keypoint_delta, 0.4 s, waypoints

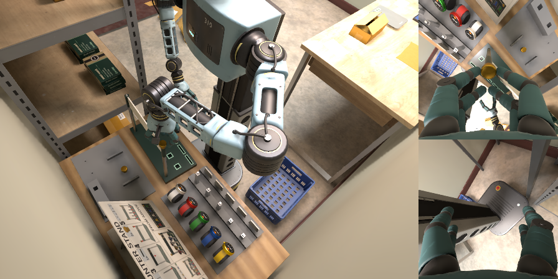R -24 1118 895, 30 79 -53, -88 45 17, 112, tips 19 -66 131, 19 66 131, -19 66 131, -19 -66 131. L -81 749 459, 1 100 0, -99 1 12, 24, tips 19 20 131, 19 -20 131, -19 -11 128, -19 7 128. Base. Camera 1880, 8 85 52, 100 -9 0

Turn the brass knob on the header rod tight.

R500500500500500499500500499t500500500i500500500m500500500r500500500 L484500492510500453485500547t500503500i500496500m500488502r500515503 B500500500
